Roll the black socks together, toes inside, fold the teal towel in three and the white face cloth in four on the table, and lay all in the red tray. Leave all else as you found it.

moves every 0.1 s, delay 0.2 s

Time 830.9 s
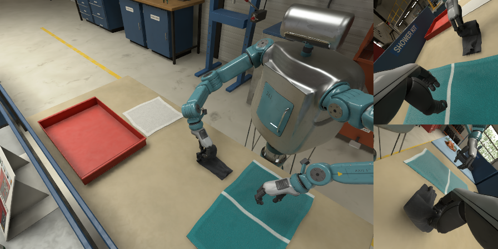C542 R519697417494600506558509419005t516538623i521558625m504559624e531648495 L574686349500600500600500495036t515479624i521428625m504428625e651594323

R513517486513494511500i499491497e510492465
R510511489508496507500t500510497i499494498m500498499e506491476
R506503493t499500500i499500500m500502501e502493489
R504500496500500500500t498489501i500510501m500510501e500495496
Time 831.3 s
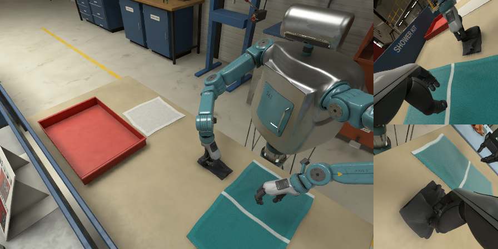C542 R524704410473592529562540432005t517538623i522558624m504558624e534643479 L574686349500600500600500495036t515479624i521428625m504428625e651594323

R504497497499500499500t498486501i500512501m500512501e498494499
R502486498495500495500t499486500i500511500e492492508
R499473501491500491500t500497500i500501500m501500500e487492518
R494472508488500489500t500498500i500502500m500501500e487497527
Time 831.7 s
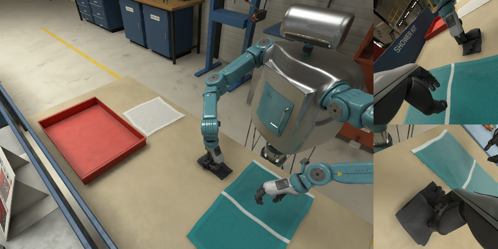C542 R526704408471590531562543434021t515530624i521566625m504566625e535640476 L574686349500600500600500495036t515479624i521428625m504428625e651594323

R488479516487500488500t500498500i500502500m500502500e489503533
R482489524487500487500i500504500m500504500e491508538
R477496530487500487500i500502500m500502500
R474498533487500487500t500497500i500503500m500503500
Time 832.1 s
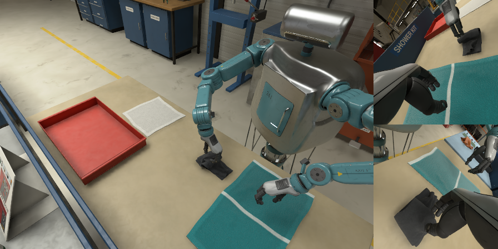C542 R525694411485598515567522429031t515524624i521570625m504570625e529639487 L574686349500600500600500495036t515479624i521428625m504428625e651594323

R476499531488500488500m500503500
R486500519492500493500
R495501506
hold
